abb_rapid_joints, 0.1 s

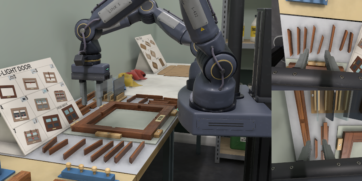R joints 20 54 21 58 -39 72 -76, 613 -327 133, -1 0 -100, -99 14 1, 28. L joints 11 25 5 101 -27 56 -93, 453 292 181, -1 0 -100, 98 -21 -1, 40. Torso joints 570. Base. Camera 200 1331 460, 11 -97 -22, -99 -11 -1
T_ROB_R: MoveAbsJ [20.0,54.1,21.1,57.8,-38.8,71.8,-76.5], vmax, fine, tool0;
T_ROB_R: g_MoveTo 28.0;
T_ROB_L: MoveAbsJ [11.1,24.5,5.1,100.6,-26.9,56.0,-93.2], vmax, fine, tool0;
T_ROB_L: g_MoveTo 40.2;
Set_torso [570.2];
Set_base [0.0,0.0,0.0];

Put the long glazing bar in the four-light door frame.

T_ROB_R: MoveAbsJ [18.1,64.9,20.0,43.9,-39.7,73.0,-79.7], vmax, fine, tool0;
T_ROB_L: MoveAbsJ [11.0,24.4,5.0,100.8,-27.1,55.9,-92.9], vmax, fine, tool0;
